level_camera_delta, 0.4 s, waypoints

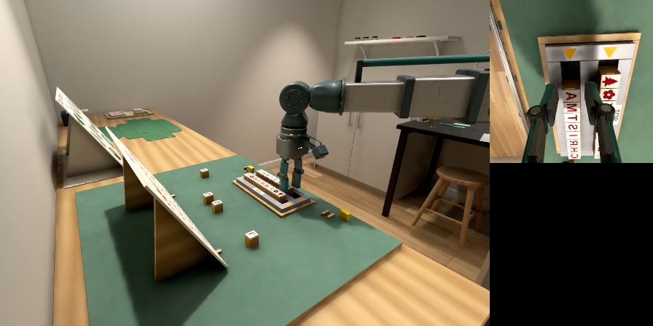R 119 314 617, 0 100 0, -83 0 -55, 32. Base. Camera 370, 0 38 93, 100 1 0

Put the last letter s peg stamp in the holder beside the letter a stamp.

R447471481500501500500 B500500500
